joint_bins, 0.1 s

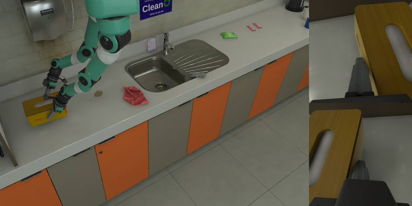R joints 22 13 56 39 -51 -57, 407 -236 1006, 52 32 -79, 29 -94 -20, 0. L joints -47 28 28 -40 -29 82, 381 -90 1001, 58 -15 -80, 1 -98 19, 0. Torso joints 610. Base. Camera 133 1162 2132, -22 -71 -67, -96 29 0

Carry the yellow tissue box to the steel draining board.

128 127 129 128 128 128 1 128 127 129 128 128 128 0 128 122 127 128
